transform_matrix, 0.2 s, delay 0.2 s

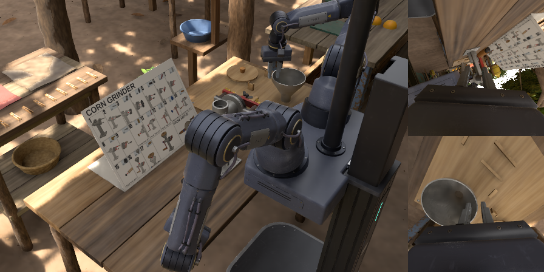R 365 -311 937, 0 1 -100, 71 70 1, 22. L 165 428 928, 48 -78 -39, 85 31 43, 28. Base. Camera -359 1013 1856, 49 -59 -64, -78 -63 -1
right matrix: -0.705 0.709 0.002 0.365 0.709 0.705 0.006 -0.311 0.003 0.005 -1.000 0.937; gripper: 0.022
left matrix: 0.211 0.849 0.485 0.165 0.536 0.314 -0.783 0.428 -0.817 0.426 -0.389 0.928; gripper: 0.028
base: 0.000 0.000 0.000

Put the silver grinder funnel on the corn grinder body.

right matrix: -0.705 0.709 0.003 0.364 0.709 0.705 0.005 -0.311 0.002 0.005 -1.000 0.925; gripper: 0.000
left matrix: 0.211 0.849 0.484 0.165 0.537 0.314 -0.783 0.428 -0.817 0.425 -0.389 0.928
